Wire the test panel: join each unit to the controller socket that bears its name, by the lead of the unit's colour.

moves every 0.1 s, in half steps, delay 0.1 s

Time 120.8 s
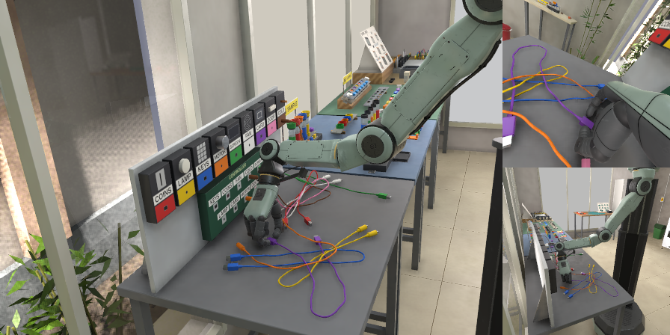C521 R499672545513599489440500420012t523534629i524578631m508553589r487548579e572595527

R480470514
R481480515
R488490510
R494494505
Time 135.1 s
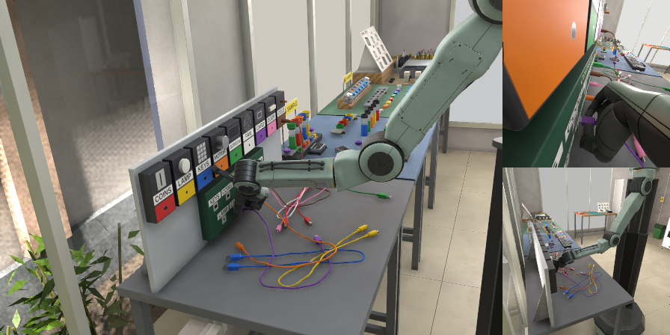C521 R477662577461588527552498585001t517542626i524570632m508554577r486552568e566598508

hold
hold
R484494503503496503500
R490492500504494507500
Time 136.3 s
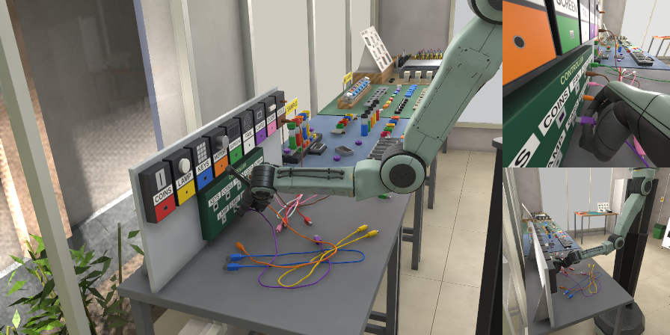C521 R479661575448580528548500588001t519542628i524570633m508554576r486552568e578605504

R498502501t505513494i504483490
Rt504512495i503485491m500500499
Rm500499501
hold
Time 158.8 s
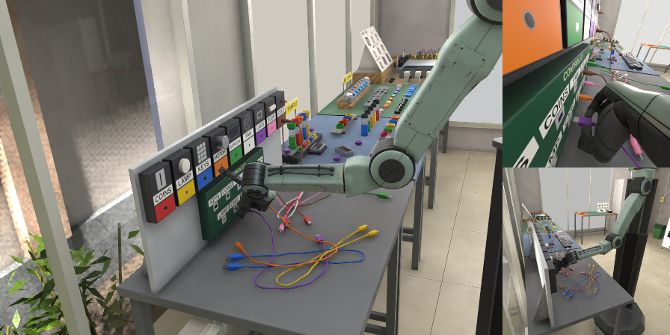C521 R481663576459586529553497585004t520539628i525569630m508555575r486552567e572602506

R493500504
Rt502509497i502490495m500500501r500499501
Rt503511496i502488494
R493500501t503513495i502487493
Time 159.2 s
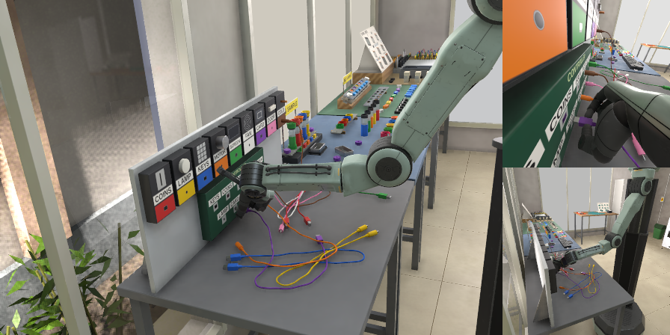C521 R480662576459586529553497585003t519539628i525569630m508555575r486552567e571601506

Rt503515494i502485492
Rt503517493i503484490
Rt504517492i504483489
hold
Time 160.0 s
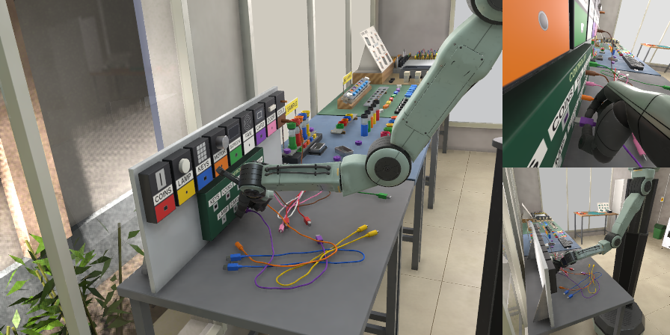C521 R480663577459586529553497585003t519540628i524569631m508555576r486551567e571601506

hold
R497498500
hold
R496498501
R496500501
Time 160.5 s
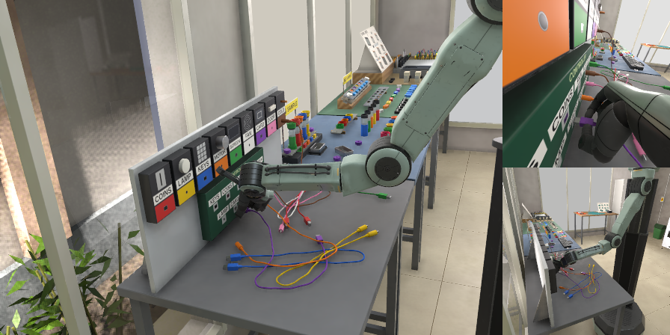C521 R480662577459586529553497585003t519540628i524569631m508555576r486551567e571601506

hold
hold
hold
hold
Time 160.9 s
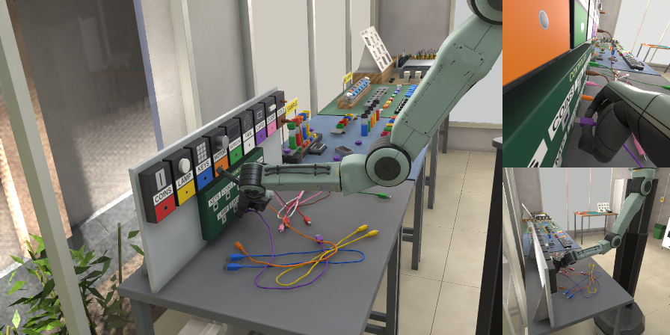C521 R480663577459586529553497585003t519540628i524569631m508555576r486551567e571601506

R503500497
R509500495
R513500494t504515493i504484490
R515498493t503511496i503488493m500500499r500501499
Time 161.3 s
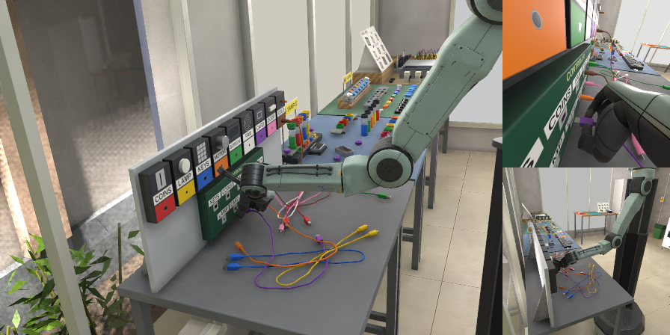C521 R481663576459586529553497585003t520539628i524569631m508555576r486551567e573602505

Rt502507497i502491495
hold
R500502500i501492495
hold
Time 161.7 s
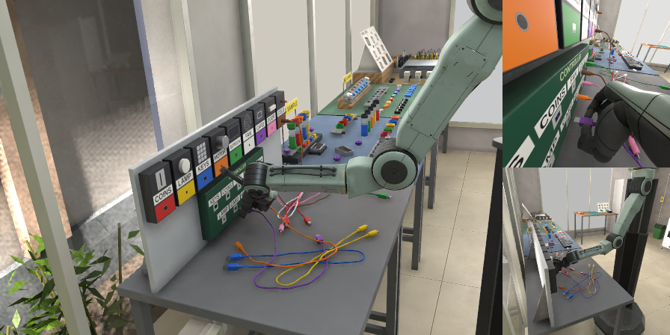C521 R482662575459586529553497585004t520539628i525569631m508555575r486552567e574603505

R500500500
R497498500
R494494499499502498500
R490494500
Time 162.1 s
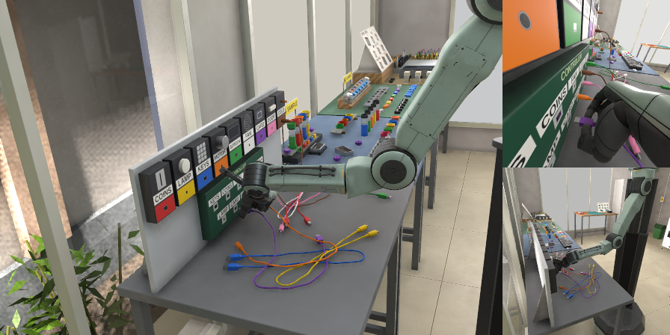C521 R482662575460587529553497584004t520539628i525569631m508555575r486552567e573602505

R487496503499502498500
R487498503
R490498503
R493498504
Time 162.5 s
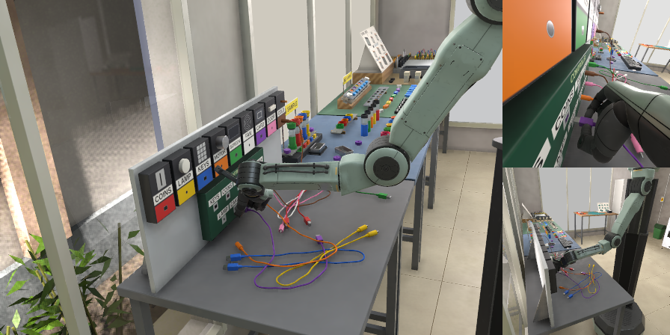C521 R479662576460587529554497584004t520539628i525569631m508555575r486552567e569600506

hold
Rt501509497i501491495m500500501r500499501
Rt502510496i502489494
Rt502512495i502488493
Rt503514494i503486491
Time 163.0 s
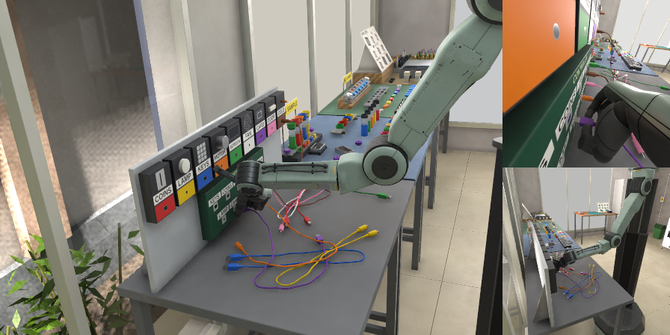C521 R479661576460587529554497584003t520539628i524569631m508555576r486551567e569600506

R498500501t503519491i504482488m500499500
R497502503t505528484i506474481m500499501
R495504504501498502500t506530483i507472479
R491504505503498503500t506531482i506471478m500501500
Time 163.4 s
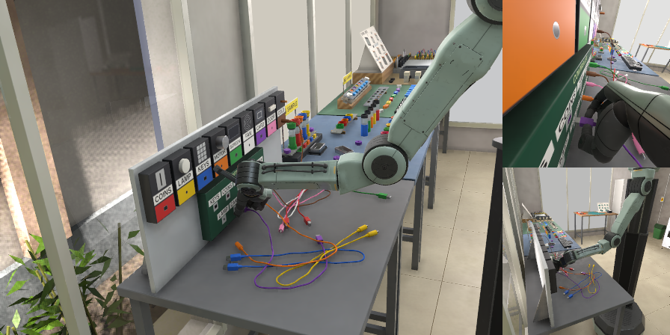C521 R479662576460587529554497584003t519540628i525569631m508554576r486551567e569600506

R488504507503498503500m500500499
R485502507503498503500m500500499
R482500507
R482500507
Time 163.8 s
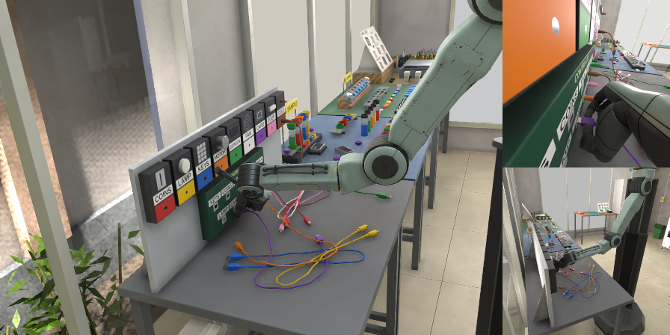C521 R477662577458586530553497585002t517541628i525570631m508554576r486551567e569600507

R482500507
R484500506t510529482i506470476
Ri506470478
hold
hold
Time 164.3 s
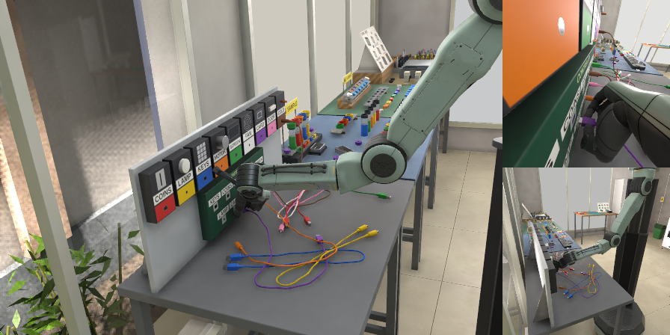C521 R477662577458586530553496585001t516541628i525570632m508554576r486551567e568599507

R487500506t506516492i503483490
R489500506t501500500i500499500
R493498504t500499500i500501500
R501500502
R512500495500500500500t500499500i500501500
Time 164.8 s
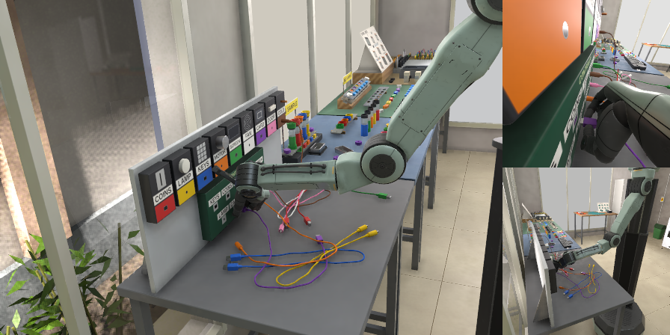C521 R476662578457585530553497585004t515540628i525571632m508554576r486551567e568600507

R521500491t501499500i500501500
R524502488t501495500i500505500m500500501r500500501
R524502488t504495500i499506498m500499506r500498506
R518502490t504498501i499503499m500498509r500499506
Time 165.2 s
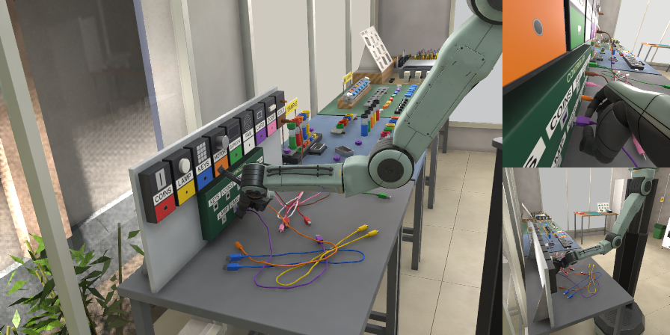C521 R481662576457585530553497585009t517537628i525575632m508554576r486551568e572602505

R512502493t504501501m500498509r500499507
Ri500499500m500500507r500499506
Rt502501500r500499505
Rt501501500m500501503r500499503
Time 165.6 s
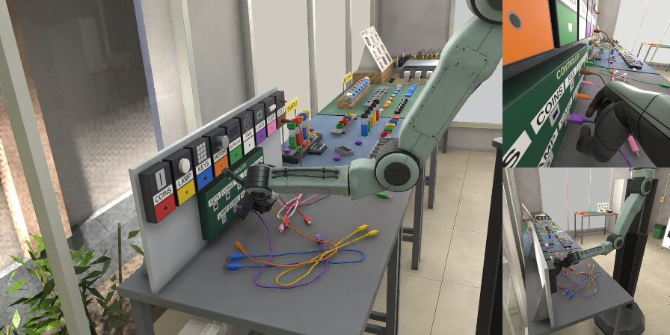C521 R483662574457585530553497585009t521536629i524576631m508552587r486549577e576604504

hold
Ri500498500
Rt500504500i500495500
Ri500495500
Ri500495500
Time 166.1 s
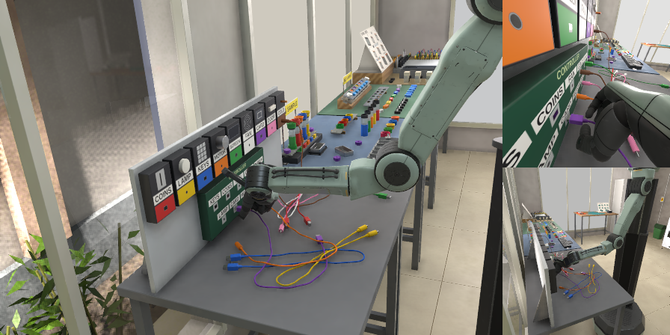C521 R483662574457585530553497585004t522540629i524572631m508553589r486548579e575604504

Ri501495500
Rt501502500i501495500
Rt501503500i501495500
Rt500499500
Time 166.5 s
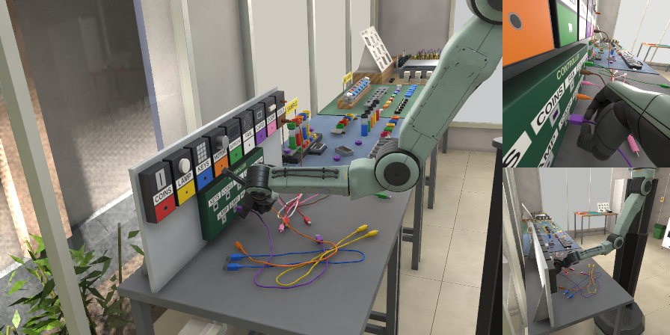C521 R483662574457585530553497585000t522541629i525567632m508553590r486548579e575604504

Rt501508496i501492495m500500498r500500499
Rt502516491i503485490m500499496r500500496
Rt502519490i503483489
Rt503521489i504482489m500500496r500500496
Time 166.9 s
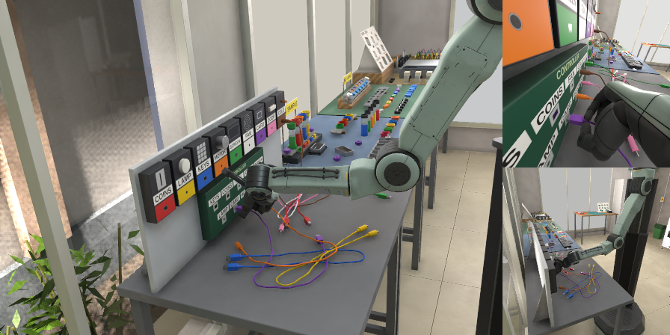C521 R483662574457585530553497585000t522541629i525565630m508552587r486548577e576604504

Rt503522488i504482488m500500496r500500497
Ri504481488m500500496r500500497
R500500503500500500500m500500496r500501497
hold
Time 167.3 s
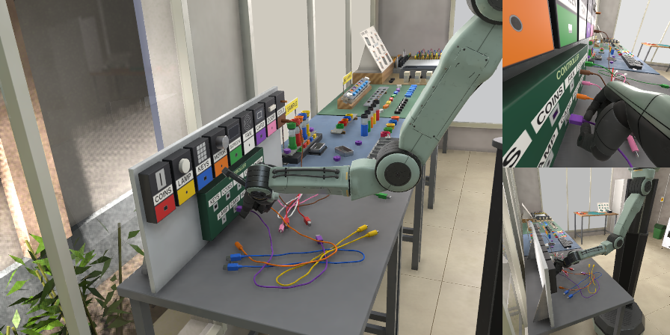C521 R483662574457585530553497585000t522541630i525565631m508552582r486548573e576604504

Rt503523487m500500496r500501497
R497502503
R493502504i504481487m500501497r500501497
R489500506
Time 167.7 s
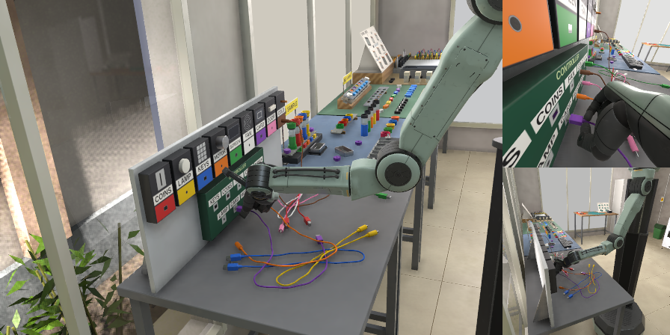C521 R483662574457585530552497585000t522542630i525565631m508552577r486550569e576604504

R485500507
R479498509m500501499r500501499
R474498509
R469496510
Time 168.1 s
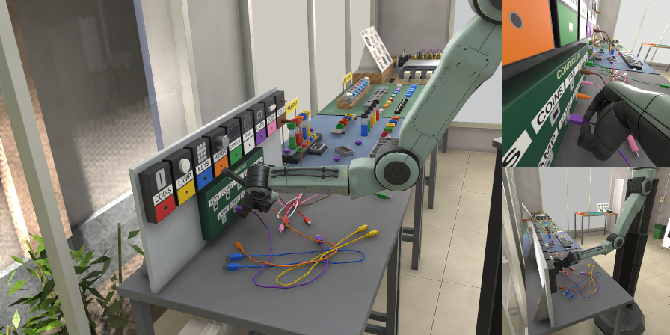C521 R483663574458586530553497585000t522542629i525565631m508554576r486551567e575603504

R466494512
R465494514
R472500513
hold
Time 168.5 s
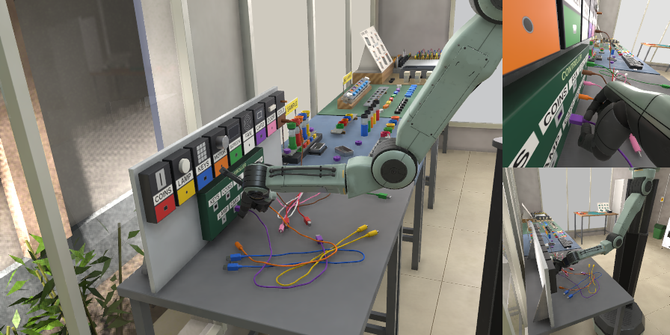C521 R481662575458585530553497585000t521542630i525565630m508554575r486551567e573602505

R471500516
R470502514
hold
R470502511
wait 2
R472500510t503519490i503484491
R476500509t503516492i503486493
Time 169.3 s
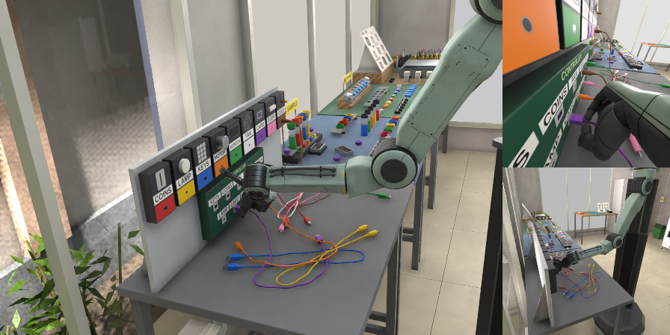C521 R481662575457585530553497585000t521542630i525565630m508554575r486551567e573602505

R481502508t503514493i502488494
R488502507t503512494i502489495
R494502505i502490496
R500502503t502511495i501491497
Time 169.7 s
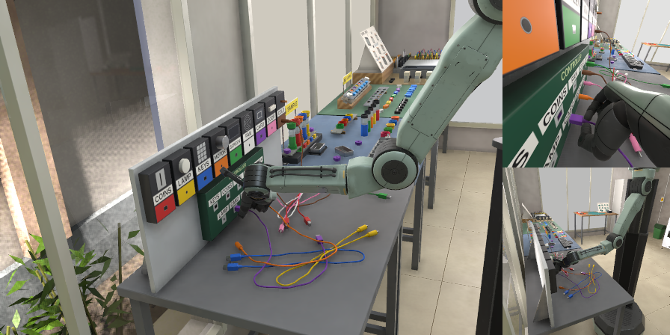C521 R481662575457585530553497585000t521542630i525565630m508554575r486551567e574603505

R503502500t502510495i501492497
R504502499
Rt502510495
hold
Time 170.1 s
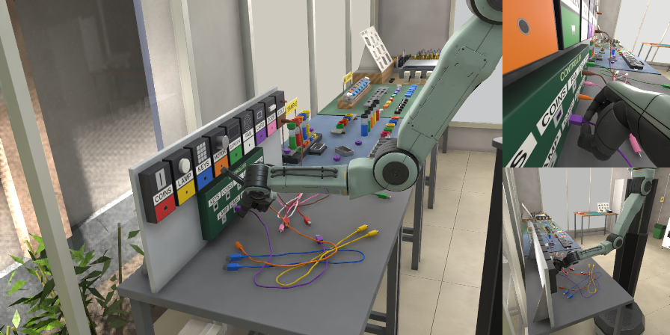C521 R482662575457585530552497585000t521541630i525564631m508554575r486551567e575603504

Ri501493497
hold
Rt501509495i501494497
Rt501506496i500498498m500499503r500499503
Rt501499498i499507500m500498509r500499506
Rt501495498i499512500r501496509
Rt500494499i498512500m500500506r500497508
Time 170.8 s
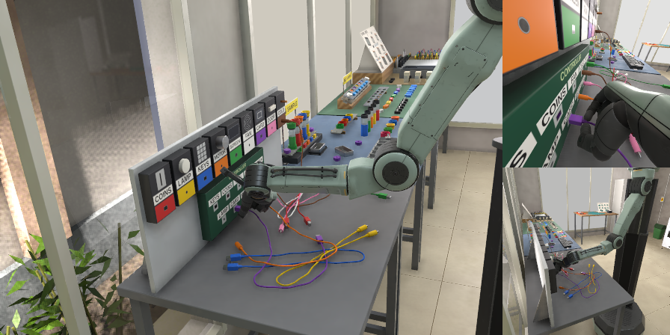C521 R482662575457585530552497585000t522541630i525566630m508552579r486550570e575603504

Rt500496500r500499506
R500500500i500502500m500500505
hold
hold
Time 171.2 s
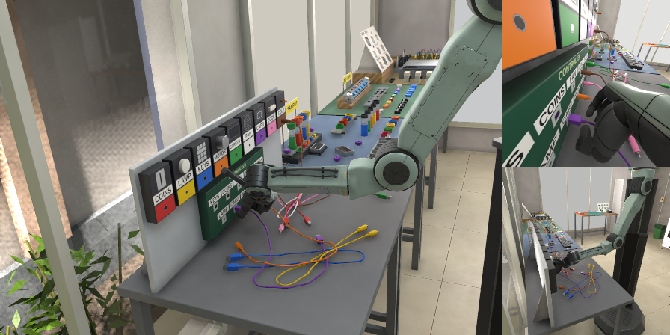C521 R482662575457585530553497585010t522536628i523578630m508552586r487548579e575604504

hold
hold
R504496499
R512492495
R521484491
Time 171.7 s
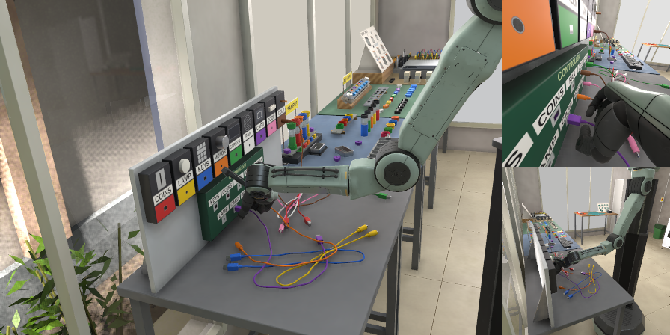C521 R483661574457585530553497585010t522536628i524577630m508552589r487548579e576604504

R529476484500496500500
R531472485497486497500
R531472487496474495500
R522476492495460494500
